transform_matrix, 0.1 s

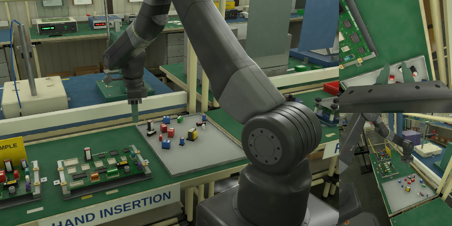R 653 37 95, 0 0 -100, 92 -40 0, 30. Camera -296 487 588, 77 -48 -42, -53 -84 -1
matrix: 0.399 0.917 -0.001 0.653 0.917 -0.399 0.005 0.037 0.004 -0.003 -1.000 0.095; gripper: 0.030

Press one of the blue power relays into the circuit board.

matrix: 0.463 0.887 -0.002 0.670 0.887 -0.463 0.005 -0.016 0.003 -0.004 -1.000 0.085
